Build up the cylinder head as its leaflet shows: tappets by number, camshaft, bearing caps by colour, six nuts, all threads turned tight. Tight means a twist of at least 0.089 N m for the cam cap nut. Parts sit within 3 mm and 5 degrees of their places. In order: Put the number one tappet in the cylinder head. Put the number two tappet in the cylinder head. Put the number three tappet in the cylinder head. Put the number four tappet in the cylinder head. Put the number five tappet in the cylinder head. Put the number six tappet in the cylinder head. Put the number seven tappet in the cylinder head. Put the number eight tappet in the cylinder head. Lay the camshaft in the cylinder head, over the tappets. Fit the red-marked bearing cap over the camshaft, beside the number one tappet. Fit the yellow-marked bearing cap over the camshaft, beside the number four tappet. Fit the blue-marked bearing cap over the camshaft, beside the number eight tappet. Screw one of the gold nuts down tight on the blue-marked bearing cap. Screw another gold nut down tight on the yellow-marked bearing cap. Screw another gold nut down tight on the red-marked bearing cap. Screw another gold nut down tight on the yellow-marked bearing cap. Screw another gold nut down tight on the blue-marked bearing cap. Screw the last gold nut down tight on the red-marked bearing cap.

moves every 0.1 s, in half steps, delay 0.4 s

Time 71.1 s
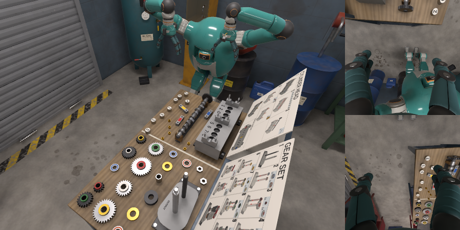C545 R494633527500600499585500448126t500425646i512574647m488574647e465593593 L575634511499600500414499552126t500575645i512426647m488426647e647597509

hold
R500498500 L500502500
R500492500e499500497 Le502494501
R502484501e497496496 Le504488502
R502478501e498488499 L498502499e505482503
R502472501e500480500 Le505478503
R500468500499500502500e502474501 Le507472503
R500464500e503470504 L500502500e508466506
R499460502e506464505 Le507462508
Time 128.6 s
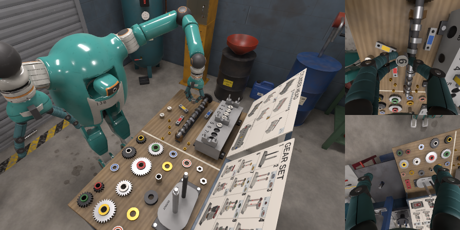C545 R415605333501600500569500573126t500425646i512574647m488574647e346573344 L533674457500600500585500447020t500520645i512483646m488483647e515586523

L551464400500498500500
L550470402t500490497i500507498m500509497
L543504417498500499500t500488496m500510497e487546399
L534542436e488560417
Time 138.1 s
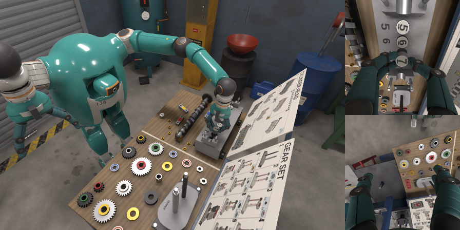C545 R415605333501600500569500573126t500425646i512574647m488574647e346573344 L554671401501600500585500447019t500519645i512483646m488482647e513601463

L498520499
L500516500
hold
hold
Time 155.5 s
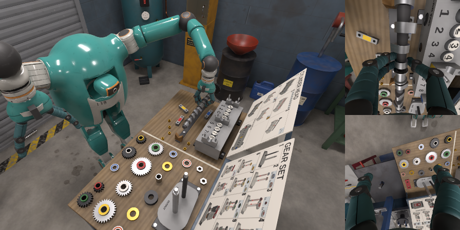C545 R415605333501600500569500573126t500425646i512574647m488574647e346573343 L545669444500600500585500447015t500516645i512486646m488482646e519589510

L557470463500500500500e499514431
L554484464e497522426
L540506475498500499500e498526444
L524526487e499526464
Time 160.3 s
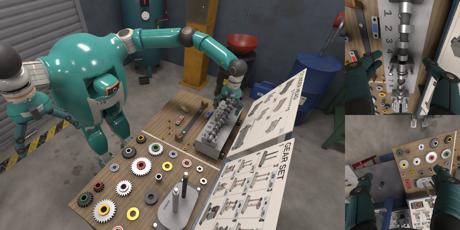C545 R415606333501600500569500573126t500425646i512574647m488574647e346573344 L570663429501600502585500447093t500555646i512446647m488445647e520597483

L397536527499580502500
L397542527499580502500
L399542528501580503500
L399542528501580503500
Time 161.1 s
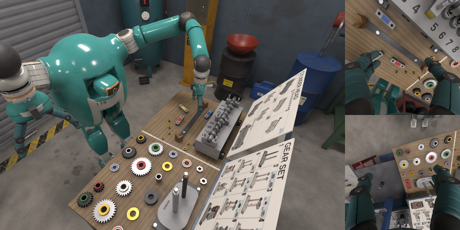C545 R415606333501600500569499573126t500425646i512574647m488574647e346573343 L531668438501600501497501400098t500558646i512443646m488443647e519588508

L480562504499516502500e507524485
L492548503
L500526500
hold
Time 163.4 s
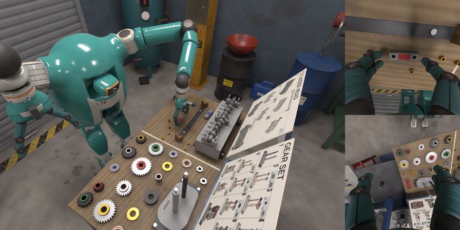C545 R415606333501600500569500573126t500425646i512574647m488574647e346573344 L513693442500600500450500413080t500549646i512452646m488451647e521597507

L500502500t500497500i500507500m500508500
Lt500490499i500512499m500512499
Lt500488499m500511499
Lt500485498i500511498m500513498
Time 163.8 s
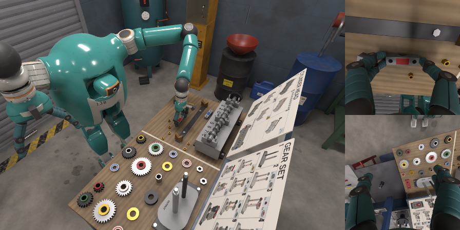C545 R415605333501600500569500573126t500425646i512574647m488574647e346573344 L513697441500600500450500413070t500544646i512458646m488457647e522600504

Lt500489499i500508499m500511499
Lt500493499i500502500m500509499
Lt500496500i500497501m500508499
Lt500497500i500496501m500507500
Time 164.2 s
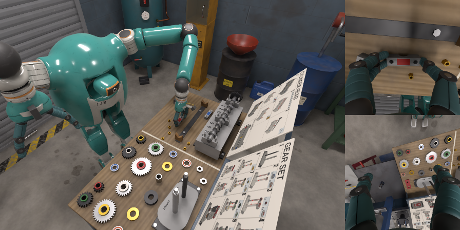C545 R415605333501600500569500573126t500425646i512574647m488574647e346573344 L513697441500600500450500413066t500545646i512463646m488461647e522600504

L502496501t500498500m500506500
L506478501500496500500t500499500i500496500
L516456503500490500500m500505499
L547444509500472500500t500499500
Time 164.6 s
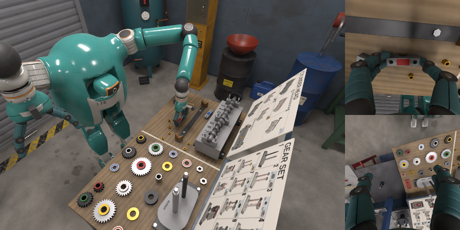C545 R415605333501600500569500573126t500425646i512574647m488574647e346573344 L513697441500600500450500413064t500544645i512466646m488460647e522600504

L577440514500454500500t500499500i500499500
L598440517500442500500t500497500i500501500m500505500
L606442519500436500500t500495500i500504500
L611442518500434500500t500494500m500505500e493478510
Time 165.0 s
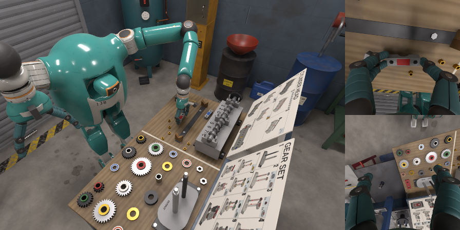C545 R415605333501600500569499573126t500425646i512574647m488574647e346573344 L516691442500600500455500411067t500546645i512463646m488460647e521597506

L611440518500434500500e496482500
L609440518500434500500t500496500i500501500e498488490
L608444519500436500500t500497500
L609442518500436500500t500498500i500499500m500504500
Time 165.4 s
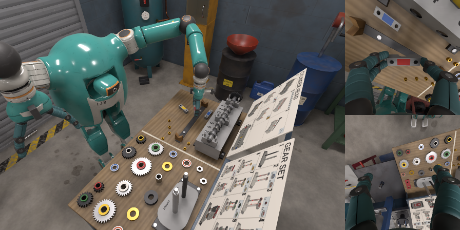C545 R415605333501600500569500573126t500425646i512574647m488574647e346573344 L537678446500600500499500400067t500546646i512464646m488461647e520593513

L606444519500436500500t500499500
L594450515501444498500
L584458513501452498500
L567474512501460498500t500497500i500501500
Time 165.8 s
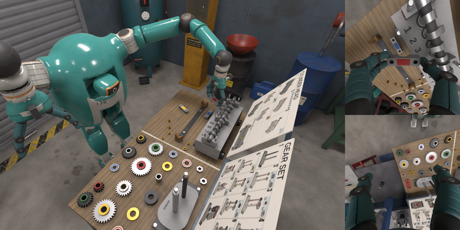C545 R415605333501600500569500573126t500425646i512574647m488574647e346573344 L562665451499600500547500412066t500546646i512465646m488461647e519590511

L547502509501472498500t500496500
L526518506501484498500
L512514503t500497500m500505499
hold
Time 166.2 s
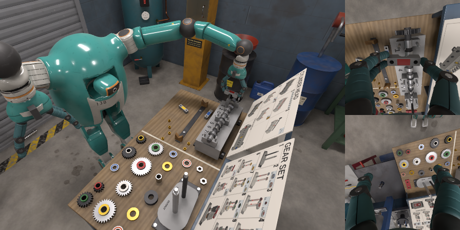C545 R415605333501600500569500573126t500425646i512574647m488574647e346573344 L582655454499600500579500438067t500546646i512464646m488461647e521592499

L500500500m500504499
Lt500498500
hold
Li500499500
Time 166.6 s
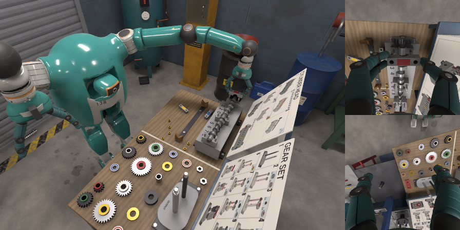C545 R415605333501600500569500573126t500425646i512574647m488574647e346573344 L587657455500600500585500447066t500546646i512464647m488461647e521596491

hold
Li500500499
Lt500497500i500501500
Lt500496500
L499502502502502501500
L496508505505506498500
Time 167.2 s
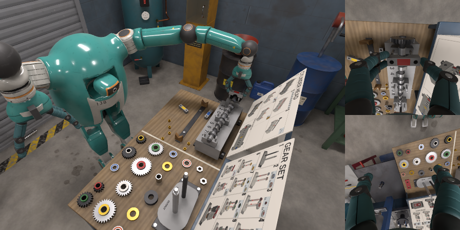C545 R415605333501600500569500573126t500425646i512574647m488574647e346573344 L587657455500600500585500447067t500546646i512464646m488461646e521596492

L495514506506508496500t500497500
L497512505
L499514502500502500500
L500518500t500498500
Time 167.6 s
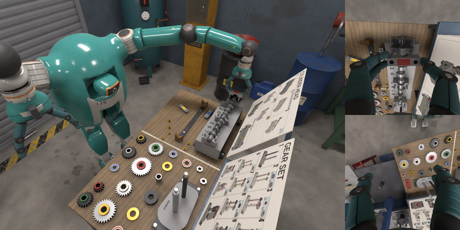C545 R415605333501600500569500573126t500425646i512574647m488574647e346573344 L586657455500600500584500446066t500546646i512464646m488461646e521597491

L500520500
L500522500
L501524498
L500526500
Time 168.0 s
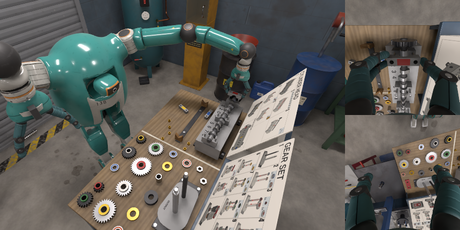C545 R415605333501600500569500573126t500425646i512574647m488574647e346573344 L586660456502600503582500443066t500546646i512464646m488461646e521597494

L500520500
L500508500
hold
hold
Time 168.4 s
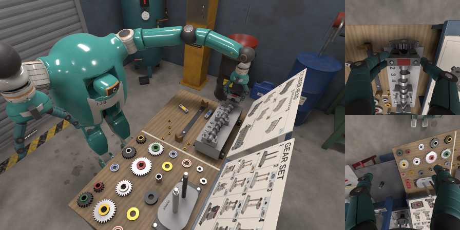C545 R415605333501600500569500573126t500425646i512574647m488574647e346573344 L586665456502600503582500443066t500546646i512465646m488461646e522599494

Lt500498500m500502500
Lt500499500m500501500
Lt500501500i500498500m500499500
Lt500503500i500497500m500497500
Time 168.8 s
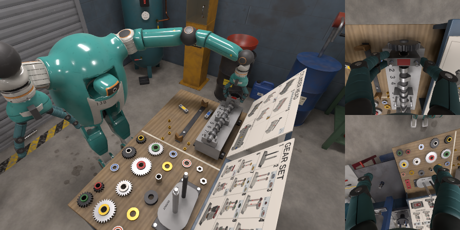C545 R415605333501600500569500573126t500425646i512574647m488574647e346573344 L586668456502600503582500443067t500547646i512464646m488460646e522600494

Lt500504500i500495500m500496500
Lt500507500i500489500m500491500
Lt500513500i500481500m500485500
Lt500509500
Lt500503500
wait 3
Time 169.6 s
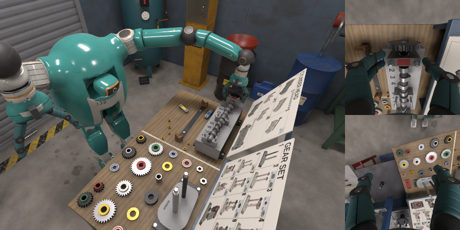C545 R415605333501600500569500573126t500425646i512574647m488574647e346573344 L586668456502600503582500443086t500555646i512453647m488451647e522600494

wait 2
L500498500
hold
L500488500
L500470500
L490454502
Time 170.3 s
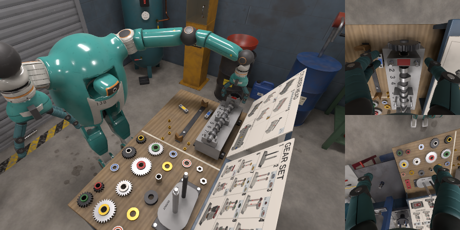C545 R415605333501600500569500573126t500425646i512574647m488574647e346573344 L586668456502600503582500443097t500558646i512443647m488444647e522600494

L468450507500504500500
L443468513500508500500
L422506516500512500500
L410538518499512502500
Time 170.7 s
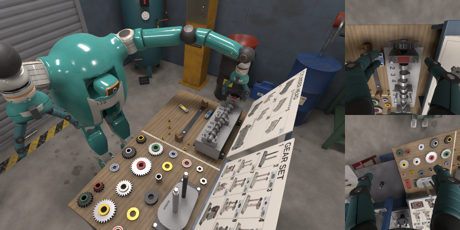C545 R415605333501600500569500573126t500425646i512574647m488574647e346573344 L586663456502600503582500443097t500558646i512443647m488444647e522599494

L400550520499514502500e485486575
L394552519499516502500
L391554520498516504500
L393552521498514504500
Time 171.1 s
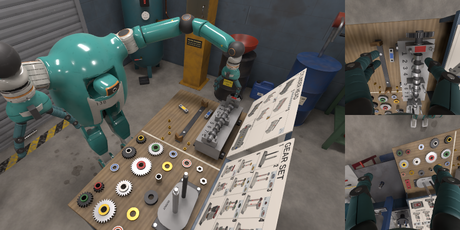C545 R415605333501600500569499573126t500425646i512574647m488574647e346573344 L572660459502600503578500437097t500558646i512443647m488444647e520591508

L393554521499514502500
L393554521499516502500
L399550519498514504500
L410548518499512502500
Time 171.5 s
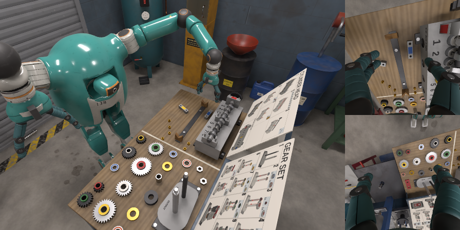C545 R415605333501600500569499573126t500425646i512574647m488574647e346573344 L549672463501600501571500429097t500558646i512443647m488444647e516589524

L439546511499508502500
L471538504499504502500
L490522502
Le502496492
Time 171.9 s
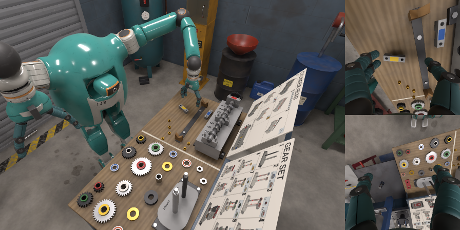C545 R415605333501600500569499573126t500425646i512574647m488574647e346573344 L526683467500600500563500422097t500558646i512443647m488444647e513591532

hold
hold
hold
L499510497t500494500i500505500m500505500
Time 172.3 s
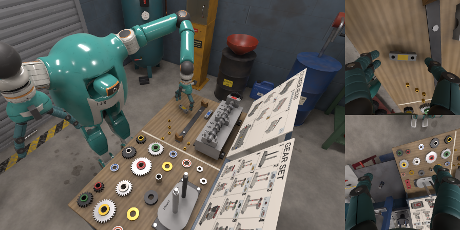C545 R415606333501600500569500573126t500425646i512574647m488574647e346573344 L519690468500600500560500420097t500558646i512443647m488443647e514593532

L496520494t500487500i500512500m500512500
L494528493502500501500i500512500m500512500
L496530494i500511500m500511500
L499524497t500497500i500505500m500505500
L500516500t500497500i500504500m500504500
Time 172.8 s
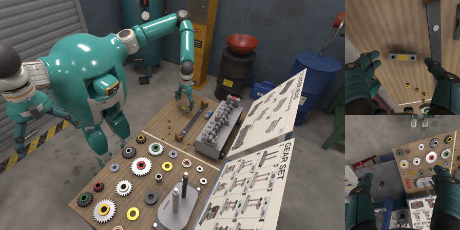C545 R415605333501600500569500573126t500425646i512574647m488574647e346573344 L519690468500600500560500420095t500557646i512444646m488444647e514593531

L500508500t500505500i500501500m500502500
Lt500499500i500506500m500506500
Lt500492499i500510499m500510499
Lt500485498i500514498m500515498
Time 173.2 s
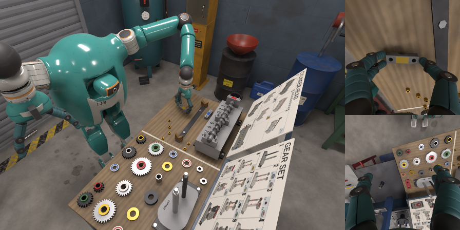C545 R415606333501600500569500573126t500425646i512574647m488574647e346573343 L519696466499600500560501420071t500545646i512457646m488457647e516595528

Lt500484498i500513498m500514498
Lt500488499i500511499m500512499
Lt500491500i500508500m500509500
Lt500494500i500505500m500507500
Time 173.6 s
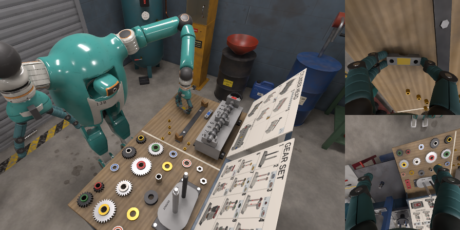C545 R415605333501600500569500573126t500425646i512574647m488574647e346573344 L518697466499600500560501420068t500546646i512461646m488461646e516596527

Lt500496500i500504500m500506500
L500496500t500496500i500503500m500505500
L500480500t500496500
L501458498
L504436495t500494500m500505499e487470514
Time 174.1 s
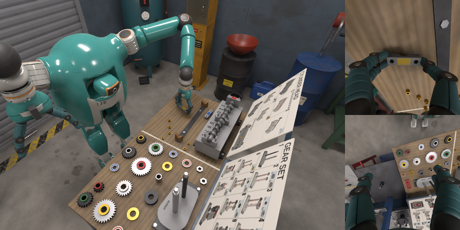C545 R415605333501600500569500573126t500425646i512574647m488574647e346573344 L518697466499600500560501420067t500546646i512463647m488462647e516596527

L510422489500498500500i500504500
L520416481500496500500m500506499
L531420471500492500500
L545428455500490500500
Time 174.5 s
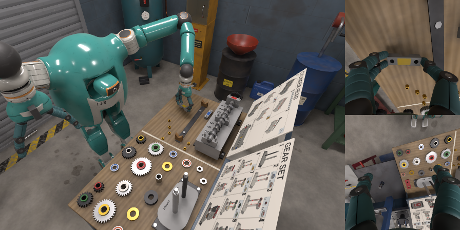C545 R415605333501600500569500573126t500425646i512574647m488574647e346573344 L519691466499600500560500420068t500547646i512462647m488462647e515594529

L556436442502488501500
L566448434502486501500
L574458426500484500500
L575466425500482500500e516492415
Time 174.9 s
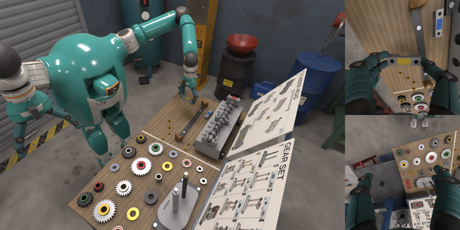C545 R415605333501600500569500573126t500425646i512574647m488574647e346573344 L525673461500600500564500423067t500547646i512462647m488462647e513588531

L576468423498482499500
L578468424499482497500t500495500m500505500
L577470425501482498500
L572472430500484500500
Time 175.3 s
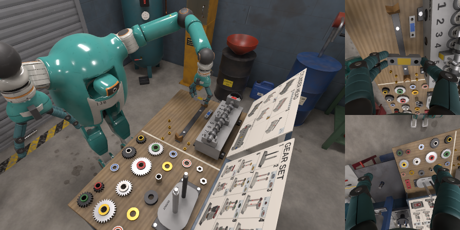C545 R415606333501600500569500573126t500425646i512574647m488574647e346573344 L540662446499600501572501431067t500547646i512463647m488462647e517586517

L567478436498484499500m500505499
L544500457499490497500
L524522478499494497500
L511522494
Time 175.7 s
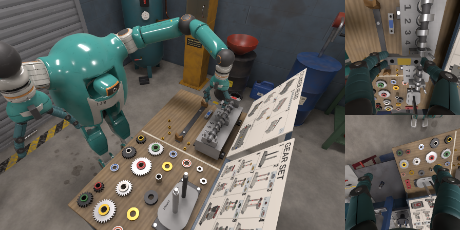C545 R415605333501600500569500573126t500425646i512574647m488574647e346573344 L557656430499600501581501441067t500547646i512463647m488462647e519587496

hold
hold
hold
hold
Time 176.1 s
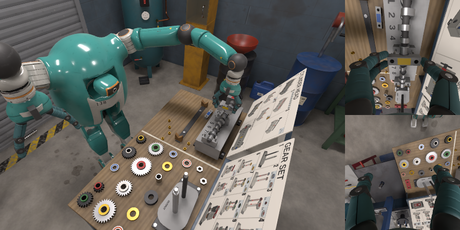C545 R415606333501600500569500573126t500425646i512574647m488574647e346573344 L565657422499600500585501447067t500547646i512463647m488462647e518593480

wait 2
L500508500503504499500
L497514501505506498500
L497516501504504500500
L498514499
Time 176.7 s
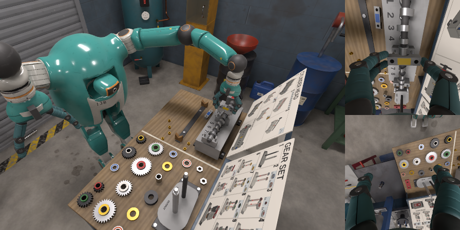C545 R415605333501600500569500573126t500425646i512574647m488574647e346573344 L565657422500600500585500447067t500547646i512463647m488462647e518593480

L500516500
L500518500
L500522500
L500524500
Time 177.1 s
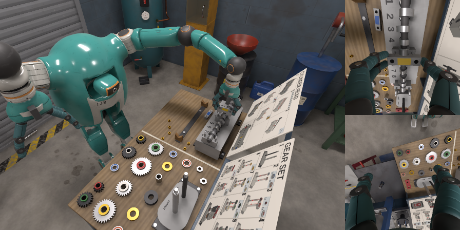C545 R415606333501600500569500573126t500425646i512574647m488574647e346573344 L565660422500600503583501444067t500547646i512463647m488462647e518594479

L500524500
L500522500
L500514500
hold
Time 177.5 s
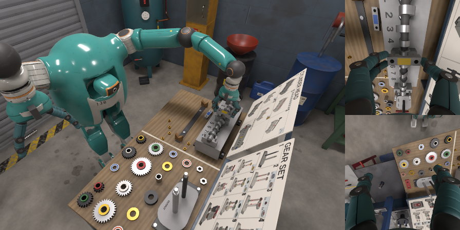C545 R415605333501600500569500573126t500425646i512574647m488574647e346573344 L565664422500600503583501444067t500547646i512463647m488462647e519596478

hold
hold
Lt500497500i500502500m500502500
Lt500501500i500501500m500500501
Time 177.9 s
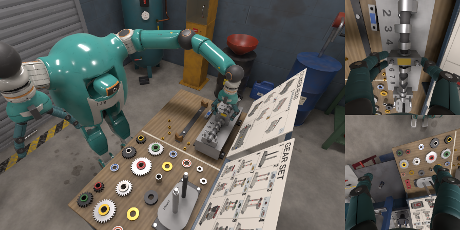C545 R415605333501600500569500573126t500425646i512574647m488574647e346573344 L565668422500600503583501444067t500547646i512463647m488462647e519598478

Lt500502500i500498500m500498500
L500500500t500503500i500497500m500497500
Lt500503500i500495500m500496500
Lt500507500i500488500m500489500
Lt500512500i500483500m500484500
Lt500508500
Lt500502499
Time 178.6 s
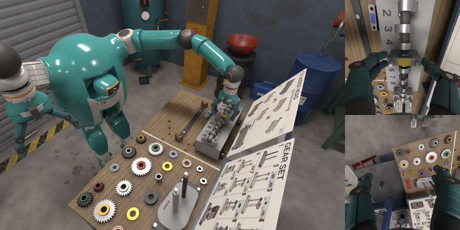C545 R415606333501600500569500573126t500425646i512574647m488574647e346573344 L565668422500600503583501444072t500549646i512461647m488459647e519598478

hold
Lt500499500
hold
hold
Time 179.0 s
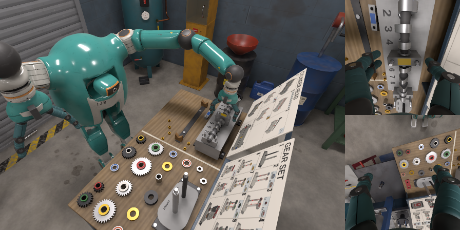C545 R415605333501600500569500573126t500425646i512574647m488574647e346573344 L565668422500600503583501444098t500559646i512445647m488444647e519598478

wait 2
L500498500
L499486502
L498468504501496498500
L495464520501474498500
L490478546500438500500
L485496566498414499500e507466576
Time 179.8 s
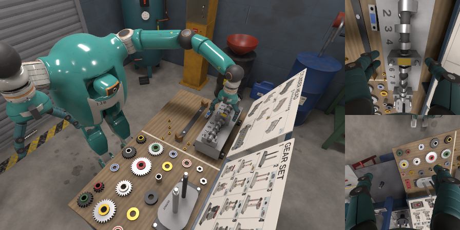C545 R415605333501600500569500573126t500425646i512574647m488574647e346573344 L565668422500600503583501444098t500558646i512443647m488443647e519598478

L483504574499402497500
L482508576498398499500
L482516576498396499500
L481536573500402500500
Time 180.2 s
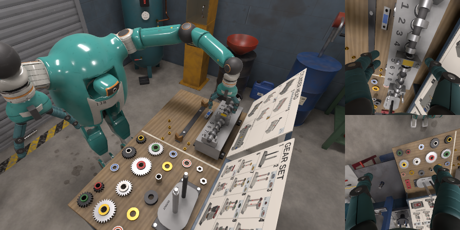C545 R415606333501600500569499573126t500425646i512574647m488574647e346573344 L563662429500600503596500473098t500558646i512443647m488443647e519593485

L484562563499412502500
L488580550499432502500
L494590532500458500500e505522509
L498580514500478500500
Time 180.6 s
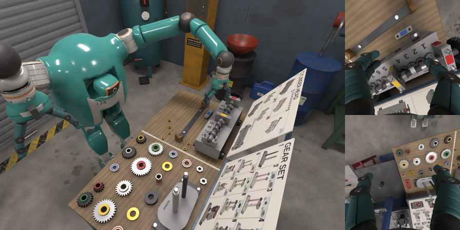C545 R415606333501600500569499573126t500425646i512574647m488574647e346573344 L559665445501600501588499547098t500558646i512443647m488443647e519587503

L498564504
L500542500
L500518500
hold
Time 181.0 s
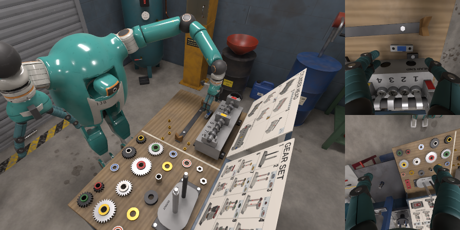C545 R415605333501600500569499573126t500425646i512574647m488574647e346573344 L557682455500600501560499580098t500558646i512443647m488443647e519591511

hold
hold
hold
L497510501t500491500i500507500m500507500
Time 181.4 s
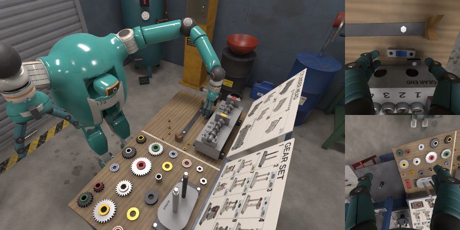C545 R415605333501600500569500573126t500425646i512574647m488574647e346573344 L556690455500600501559500581098t500558646i512443647m488443647e521595509

L495518502498500499500t500488500i500511500m500511500
L495526502t500489500i500511500m500511500
L496528500i500510500m500510500
L498526499t500496500i500504500m500504500
L500518500t500496500i500504500m500504500
Lt500503500
